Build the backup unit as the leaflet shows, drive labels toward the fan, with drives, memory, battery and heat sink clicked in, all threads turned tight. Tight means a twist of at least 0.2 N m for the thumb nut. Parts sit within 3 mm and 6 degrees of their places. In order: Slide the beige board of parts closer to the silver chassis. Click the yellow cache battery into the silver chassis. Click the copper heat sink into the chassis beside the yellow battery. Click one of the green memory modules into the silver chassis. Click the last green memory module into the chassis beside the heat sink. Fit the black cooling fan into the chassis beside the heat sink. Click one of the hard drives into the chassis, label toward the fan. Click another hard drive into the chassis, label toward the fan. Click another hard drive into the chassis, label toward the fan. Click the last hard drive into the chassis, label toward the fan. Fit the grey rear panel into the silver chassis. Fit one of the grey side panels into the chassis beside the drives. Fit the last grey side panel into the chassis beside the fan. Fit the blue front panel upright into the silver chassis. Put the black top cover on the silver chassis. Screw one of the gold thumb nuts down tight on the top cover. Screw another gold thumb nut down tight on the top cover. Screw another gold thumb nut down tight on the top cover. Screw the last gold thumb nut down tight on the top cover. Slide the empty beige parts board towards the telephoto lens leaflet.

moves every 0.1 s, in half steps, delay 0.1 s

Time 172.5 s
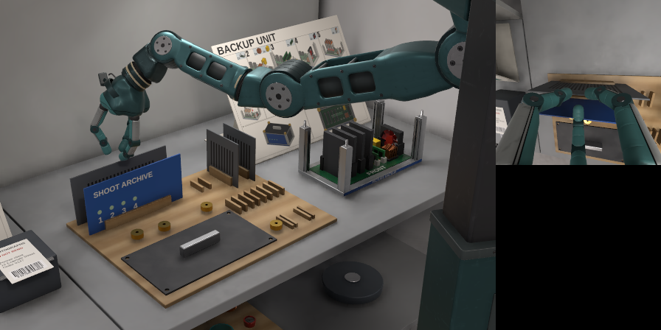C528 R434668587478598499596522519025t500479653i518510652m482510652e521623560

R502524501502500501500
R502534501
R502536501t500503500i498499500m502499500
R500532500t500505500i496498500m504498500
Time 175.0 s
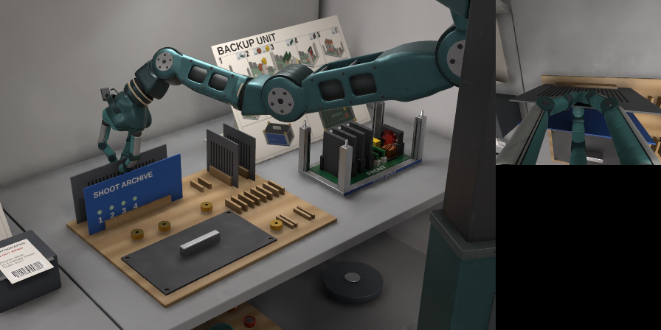C528 R434674587478598499596522519000t500493652i506503652m490506651e522623560

R502446501e501452503
R502440501e499452502
R500446500e499454502
R501454498e500456500
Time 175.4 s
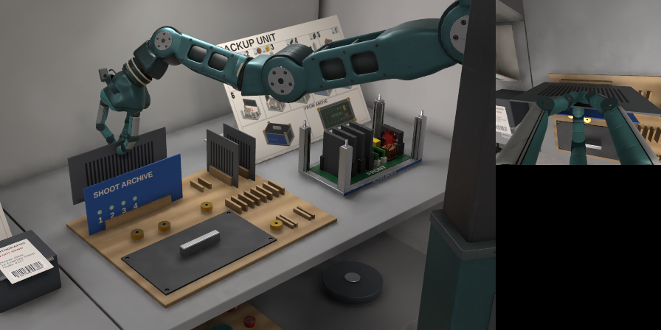C528 R434664587478597499596522519000t500493652i506503652m490506651e522616560

R501456498e500454500
R500450500e499452502
R500454500e499454502
R503456499e502456501
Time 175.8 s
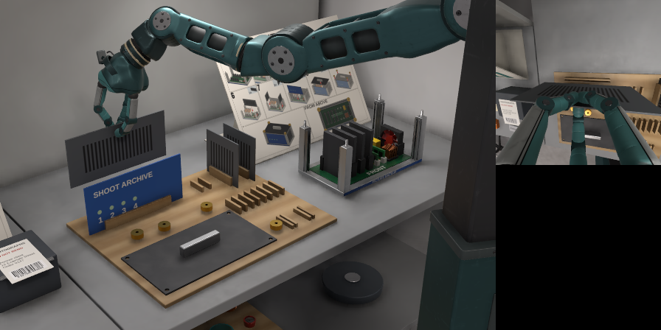C528 R434653587478598499596522519000t500493652i506503652m490506651e522604560

R503456499e502454501
R500460500e500452500
R500472500e499458502
hold
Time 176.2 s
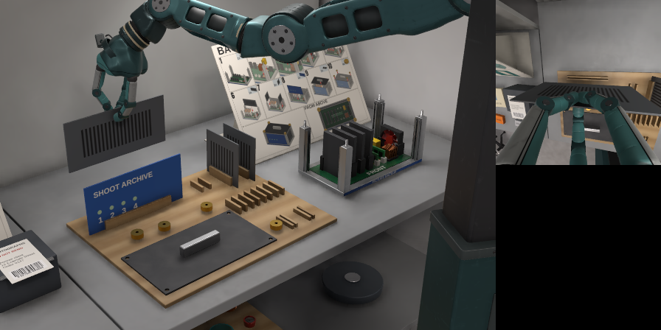C528 R434646587478598499596522519000t500493652i506503652m490506651e522595560

hold
hold
hold
hold
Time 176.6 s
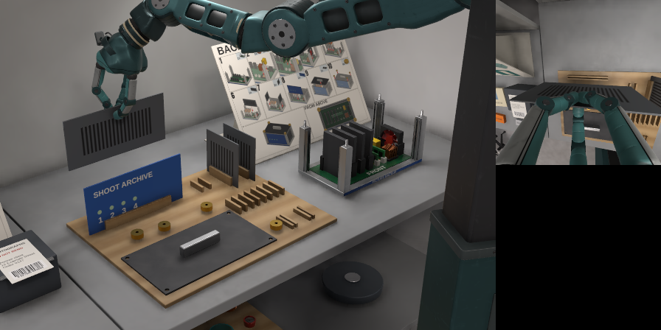C528 R434646587478598499596522519000t500493652i506503652m490506651e522594560

R509486504t500518489i477487482m521488485
R520476509t500526481i468481470m531482474
R543472522t500528480i466481468m532482472
R565472533
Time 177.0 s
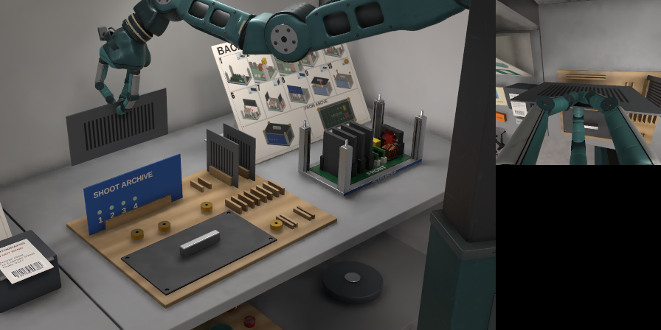C528 R437643588478597500596522519000t500494652i505503652m491505651e524597560

R585476542498500499500
R596476547
R601478550
R601480550
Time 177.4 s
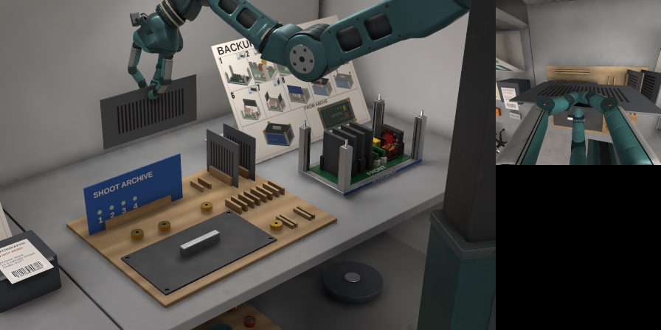C528 R457637599477597499596522519000t500494652i505503652m491505651e536610565

R600484549
R601486550
R601488550
R603488551498502499500
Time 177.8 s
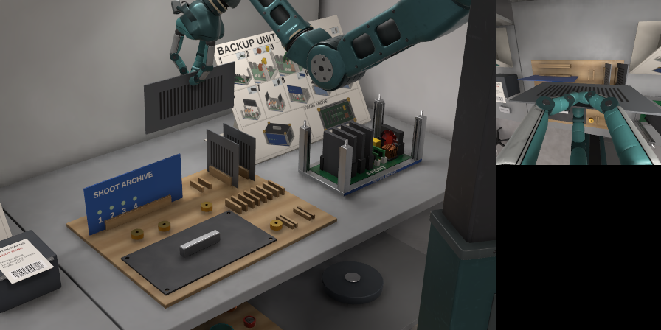C528 R474635607478597499596522519000t500494652i505503652m491505651e544614570

R600490552
R600490552
R601492550499500497500
R600494549
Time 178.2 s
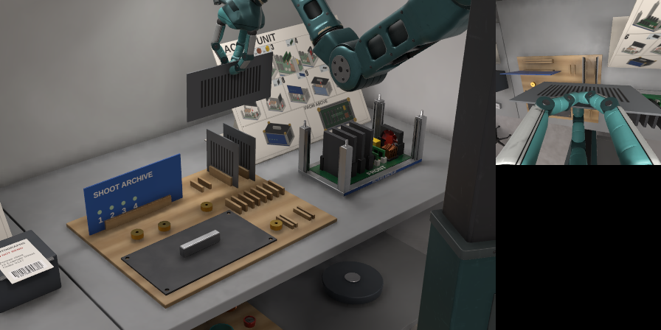C528 R497632619478597499596522518000t500494652i505503652m491505651e557617577

R601496550
R601496550498500499500
R601498550
R600500549
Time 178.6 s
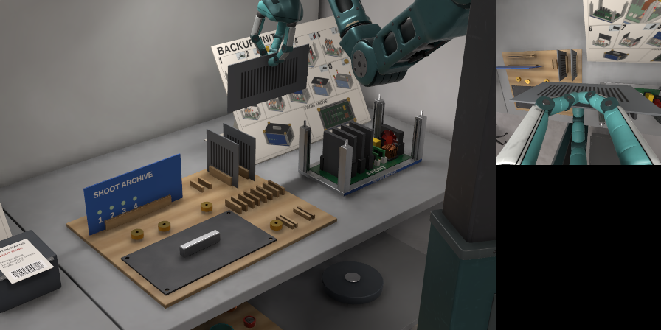C528 R515632628478598499596522517000t500494652i505503652m491505651e565617582

R600504549499502497500
R600506549
R600510549
R600516549
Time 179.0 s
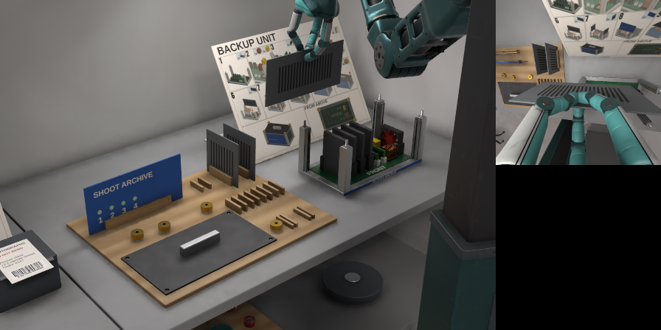C528 R536633638479598499596521517000t500494652i505503652m491505651e576616587

R592524546
R579530540
R560538529
R540542520
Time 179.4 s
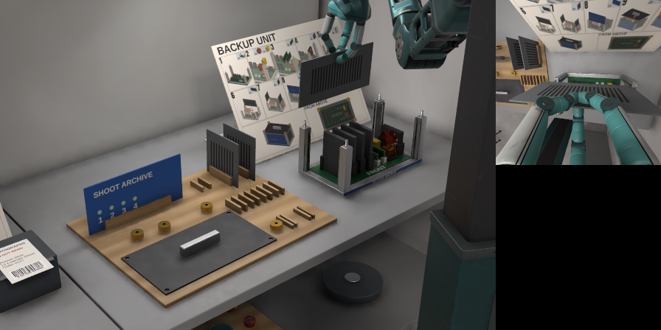C528 R555639648479598498596521516000t500494652i505503652m491505651e588613591

R518538510
R506528502
R501516498498500499500
hold
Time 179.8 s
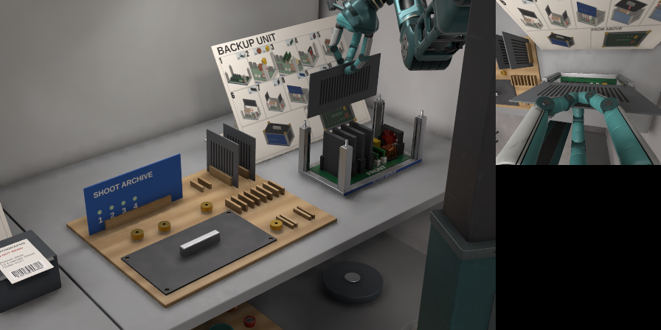C528 R557646649479598498596521516000t500494652i505503652m491505651e589614591

hold
hold
R499500502497502501500
R498502503494502501500
R501504506495502504500
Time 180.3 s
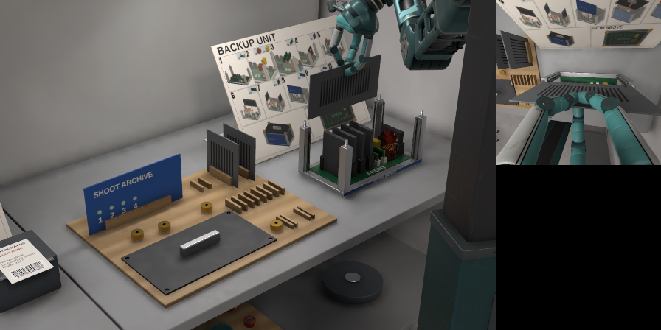C528 R557646649479598497597521516000t500494652i505503652m491505651e589613591

R505508503497502505500
R504510501497502505500
R503510499
R503508502
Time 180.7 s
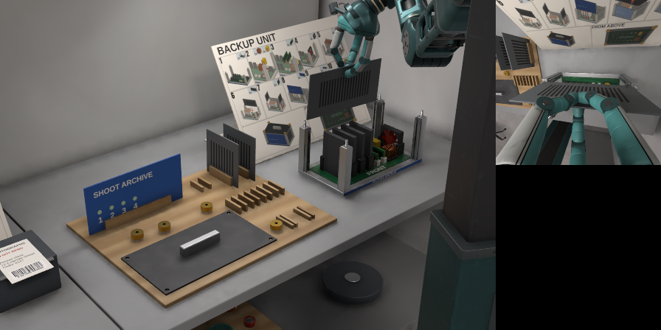C528 R558648650477597494596524514000t500494652i505503652m491505651e590612592

R505506503500498500500
R503506502501498498500
R500508500502498497500
R498508496503498495500
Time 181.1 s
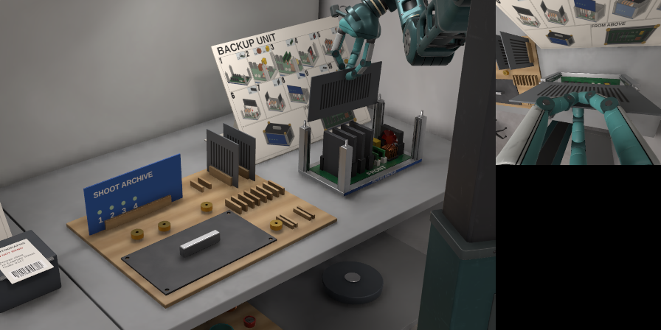C528 R559649651477597494596524514000t500494652i505503652m491505651e590612592

R498506496503498495500
R498508496503500495500
R495508497505502496500
R495512497
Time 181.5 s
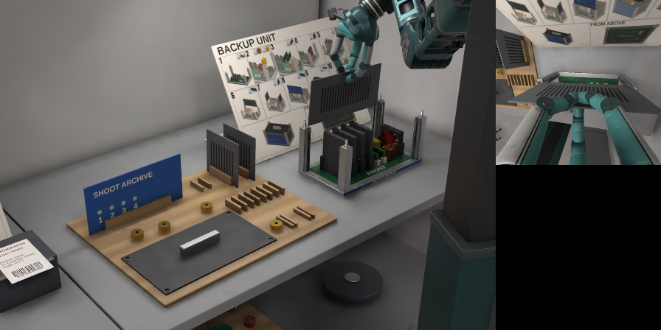C528 R558651650480598496597520516000t500494652i505503652m491505651e589614590

R497512498501500498500
hold
R498504499
hold
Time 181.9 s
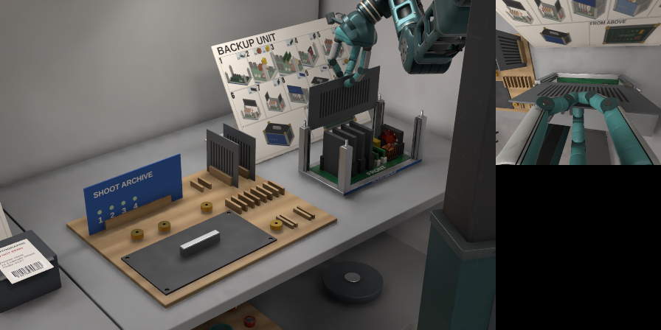C528 R557653650481598497597519515000t500494652i505503652m491505651e589615590

hold
R500514500
R500534500
R501554498
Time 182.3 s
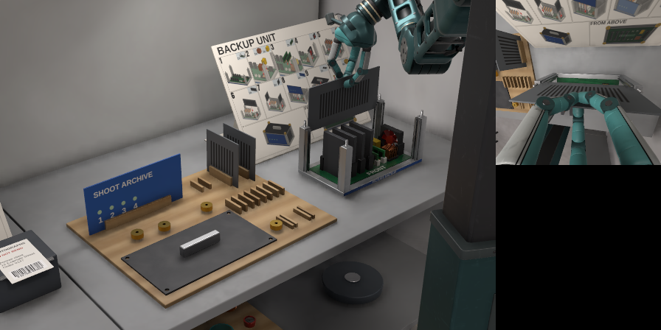C528 R557655649481598497597519516000t500494652i505503652m491505651e589616589

R501564498
R500568500
R500564500
R498550499
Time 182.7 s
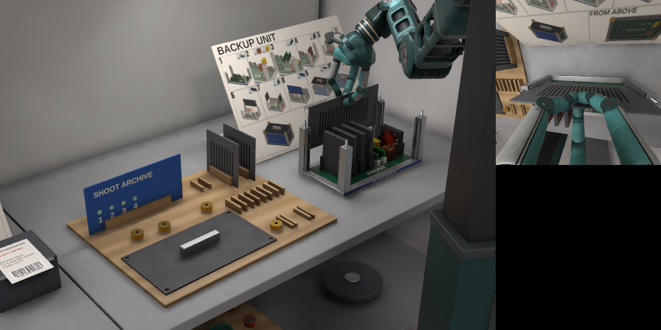C528 R557667649481598497597519515000t500494652i505503652m491505651e589617588

R498536499
R500526500
R500520500
R500510500
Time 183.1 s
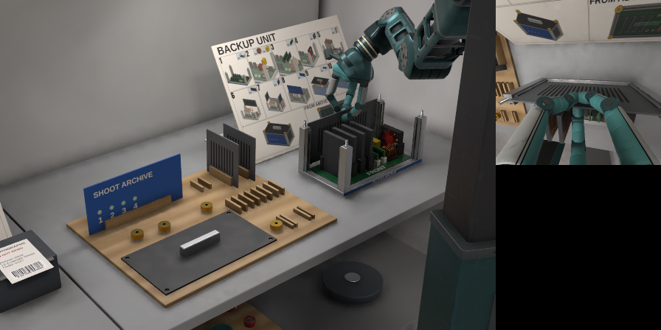C528 R557676649481598497597519516000t500494652i505503652m491505651e589617588

hold
R500504500
hold
hold
R500502500
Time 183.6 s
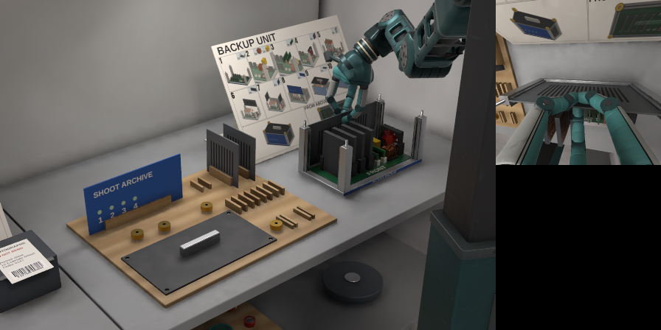C528 R557676649481598497597519516000t500494652i505503652m491505651e589617588

R500500500t500521486i473485478m525486481
Rt500508496i490494494m509495495
Rt500499500i501500500m499500500
Rt500499500
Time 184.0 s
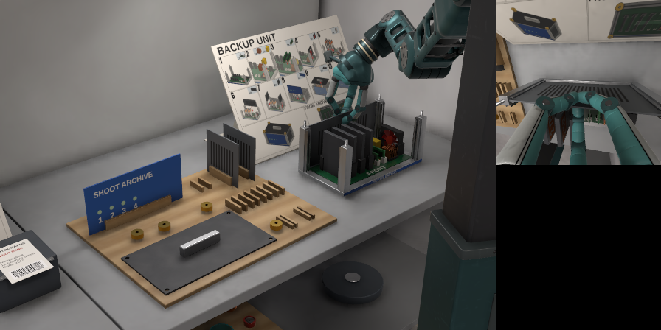C528 R557676649481598497597519516001t500493652i506504653m490506652e589617588

Rt500498499i501501499m499500499
Rt500498499i501501499m499501499
Rt500495500i505503500m496502500
Rt500495501i506504500m495503501
Rt500496501m494503501
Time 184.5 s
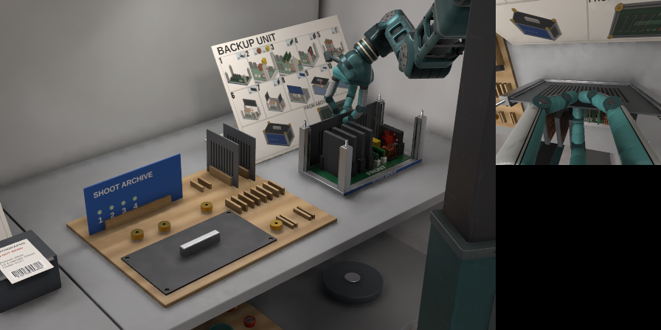C528 R557676650481598497597519516007t500490652i509505652m488507651e589617588

Rt500498500m494503501
R500496500i501500500
R500484500t500499500m497502501
R498468499t500495500i503502500m494503501
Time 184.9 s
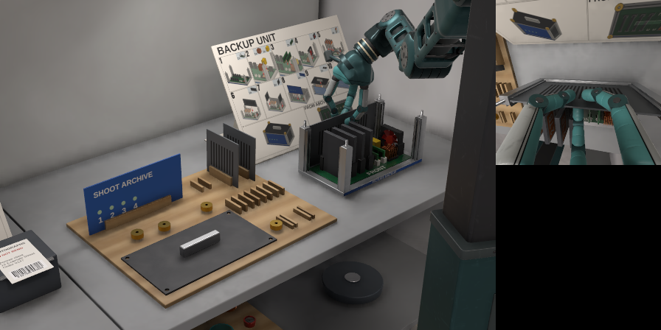C528 R557676649481598497597519516017t500486652i514508652m482510652e589617588

R492458494t500495500i504502500
R480456491501504498500m499500500
R458462480499508497500t500498500m503498499
R433470471499512497500m505497499
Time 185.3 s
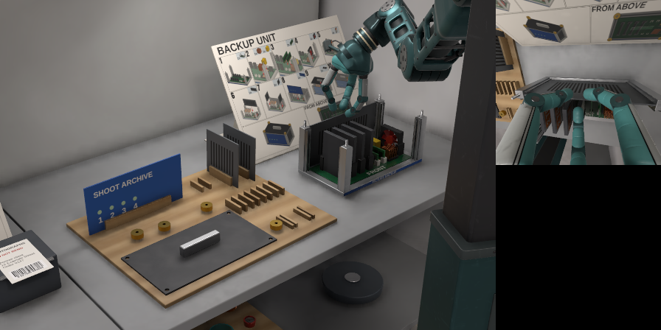C528 R556669649481598498597519515027t500481652i517510652m477513653e588618587

R409476459501516496500m504498500
R396480453502520494500
R390484451500522493500
R390488451501522496500
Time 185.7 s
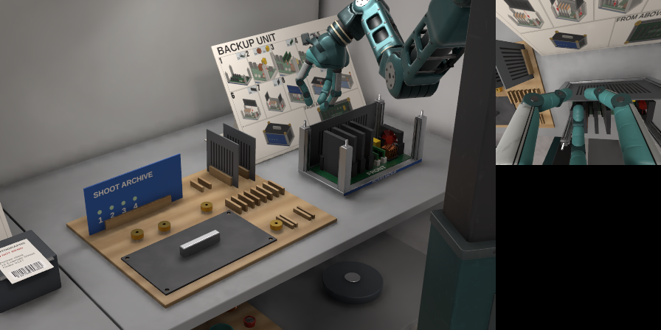C528 R536663640485599500599515502024t500480652i517510652m482510653e577626577

R390492451501522496500
R391496450501520496500
R390498451501520496500
R390500451503520495500
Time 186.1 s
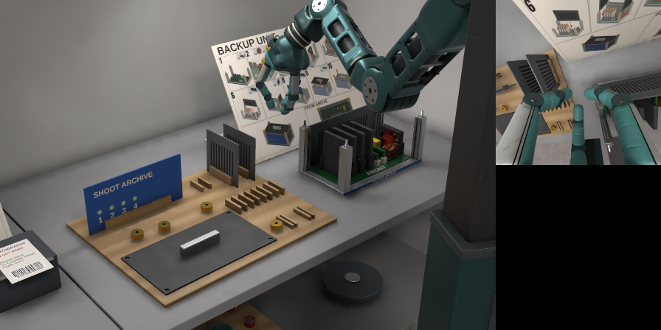C528 R517661631489599502599511489024t500480652i517510652m482510653e568627572

R392504452503520495500
R401510454502520497500
R417516462502516497500
R437520471503512499500
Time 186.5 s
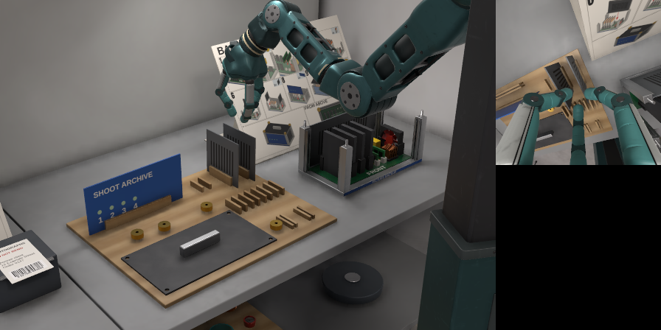C528 R495662621493600505597508475024t500480652i517510652m482510653e557626566

R461522483503508499500
R484524491
R497516498
hold
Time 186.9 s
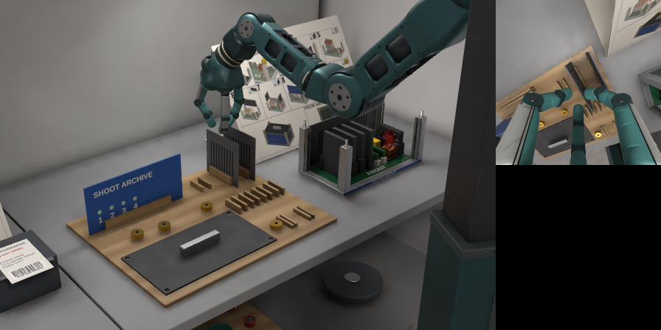C528 R486667617495600507595507469024t500480652i517510652m482510653e552626563

R500500500
hold
R500502500
R500510500
R503522499
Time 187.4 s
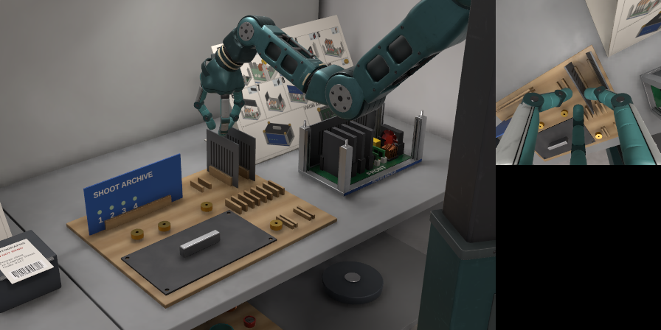C528 R486668617494600507595507469024t500480652i517510652m482510653e552626562

R503532499
R502536501t500502500i498499500m503498500
R500532500t500505500i496498500m505497500
R500522500
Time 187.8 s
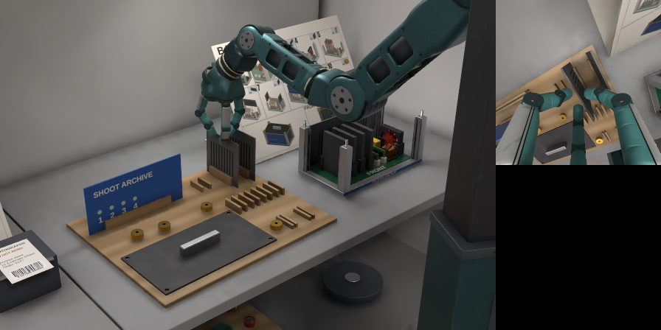C528 R486674617495600507595507469022t500481652i517510652m484510653e553627562

R500512500t500507497i491495496m509495495
R500504500t500501500i499499500m501499500
hold
Rt500499502i503502502m499501502
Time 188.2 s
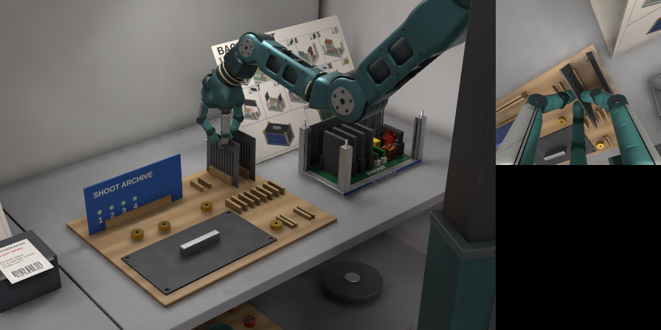C528 R486677617495600507595507469008t500487651i511506651m490506650e553627562

Rt500503501m503498501
Rt500505500m504497500
Rt500505500m505497500
Rt500505500m505497500
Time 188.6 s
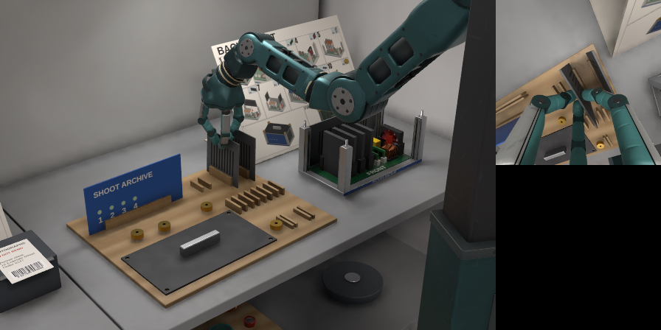C528 R486676617494600507595507469009t500489653i514508653m491505653e553627562

Rt500505500m505497500
Rt500501499i498499499m503499498
Rt500509494i488493493m513493491
Rt500513491i482490489m518490486
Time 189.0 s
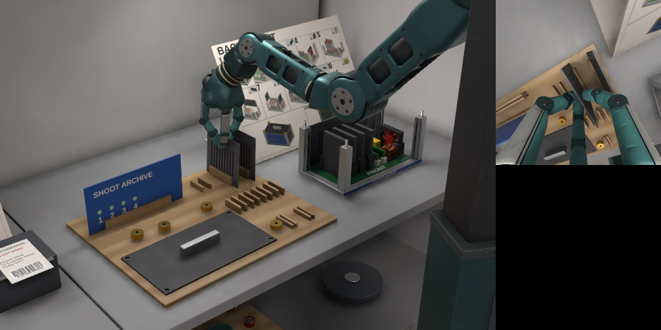C528 R486676617494600507595507469004t500492653i513507652m493504653e553627562

Rt500514491i483490489m519489486
Rt500516490i481489487m521488483
Rt500518488i478487484m524486480
Rt500518489
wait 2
R500490500
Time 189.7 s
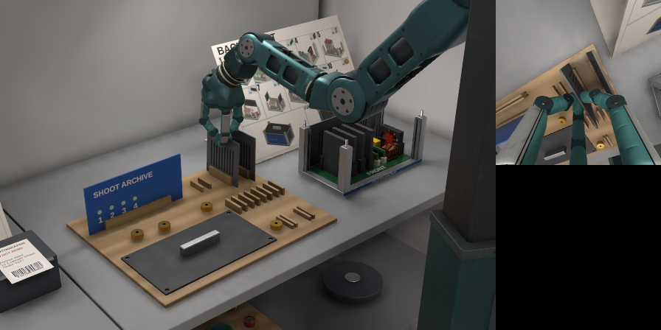C528 R486676617494600507595507469000t500494651i510506650m495503652e553627562

R500478500
R500468500
R500464500
R500468500
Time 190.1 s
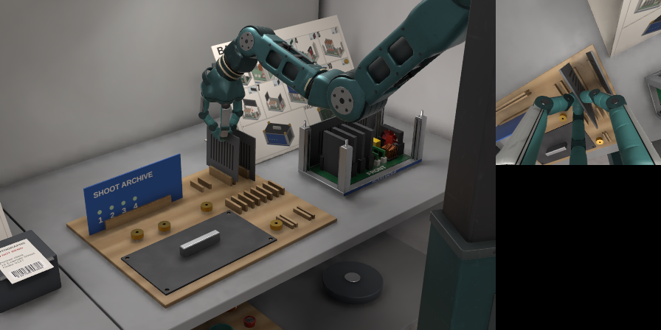C528 R486672617494600507595508469000t500494651i510506650m495503652e553627562

R500476500
R500488500
hold
hold
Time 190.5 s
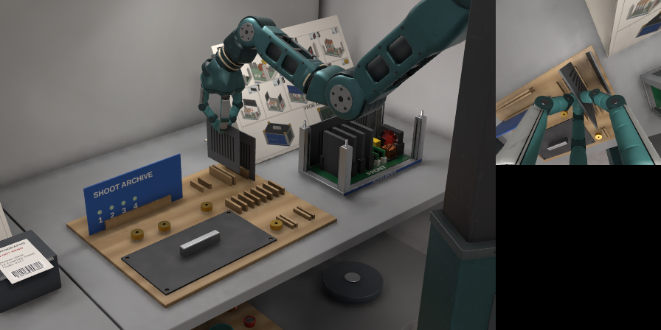C528 R486668617494600507595507469000t500494651i509505650m495503652e552626562

R503484499
R504466501
R513440499
R526424498500502500500
R547414498t500519488i477487483m526485479
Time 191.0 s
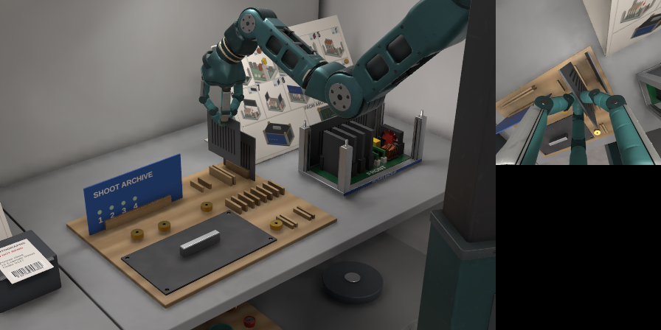C528 R488659617494600507595508469000t500494651i509505650m495503652e552625564

R567416498t500522485i474485479m528484475
R584426497498502499500t500524483i471483476m531482471
R595436495t500525482i470483474m532481469
R605450495
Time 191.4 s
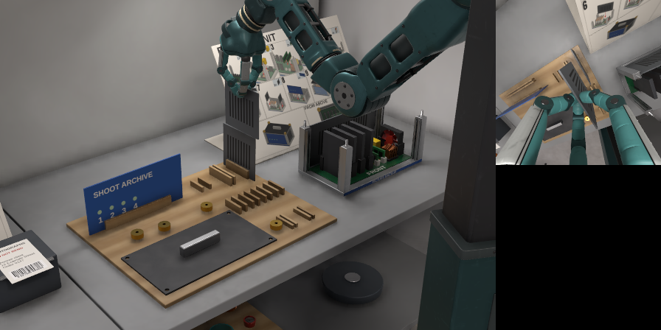C528 R499645617494600507594508468000t500494651i509505650m495503651e556626565

R608462494498502499500
R613478495
R613488495496502499500
R608504494497502498500
